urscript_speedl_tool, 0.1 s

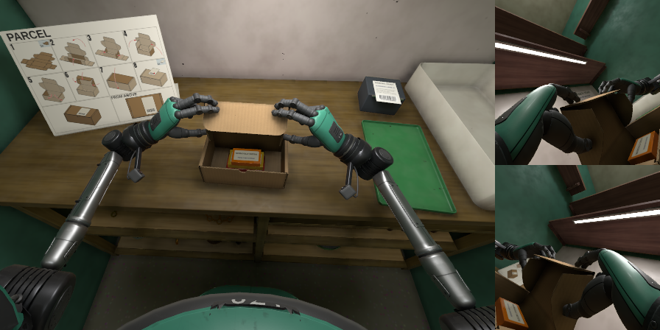R 86 378 386, -80 34 49, -34 -94 9, 76, tips 13 4 125, 24 93 126, 7 99 125, -10 40 63, -22 39 57. L -98 378 402, 88 33 34, -35 94 -1, 75, tips 13 -5 125, 24 -93 126, 7 -97 125, -10 -41 61, -21 -40 56. Base. Head 3 50. Camera 541, 0 81 58, 100 0 0

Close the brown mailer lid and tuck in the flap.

speedl(in_tool([0.000, 0.000, 0.000, 0.00, 0.00, 0.00]), a=5) # right
rq_move(92) # right
set_thumb([0.000, 0.000, 0.000]) # right
set_index([0.000, 0.000, 0.000]) # right
set_middle([0.000, 0.000, 0.000]) # right
set_ring([0.000, 0.000, 0.000]) # right
set_little([0.000, 0.000, 0.000]) # right
speedl(in_tool([0.000, 0.000, 0.000, 0.00, 0.00, 0.00]), a=5) # left
rq_move(65) # left
set_thumb([0.000, 0.000, 0.000]) # left
set_index([0.000, 0.000, 0.000]) # left
set_middle([0.000, 0.000, 0.000]) # left
set_ring([0.000, 0.000, 0.000]) # left
set_little([-0.001, -0.006, -0.011]) # left
set_base([0.000, 0.000, 0.00])
set_head([0.00, 0.00])
